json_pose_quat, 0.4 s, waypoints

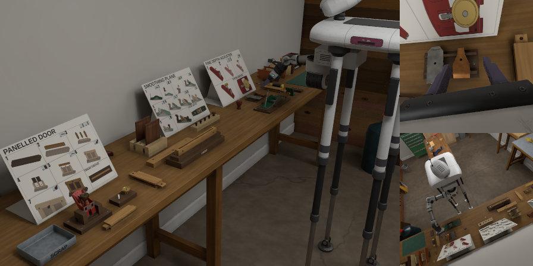R 715 -377 83, 63 9 -77, 15 -99 0, 65. Base. Camera -452 2099 931, 51 -76 -41, -83 -56 0
{"arm": {"position": [0.715, -0.377, 0.083], "rotation": [0.025, -0.939, -0.068, -0.337], "gripper": 0.065}, "base": [0.000, 0.000, 0.000]}

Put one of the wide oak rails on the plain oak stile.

{"arm": {"position": [0.729, -0.523, 0.072], "rotation": [-0.002, -0.939, 0.003, -0.344]}}
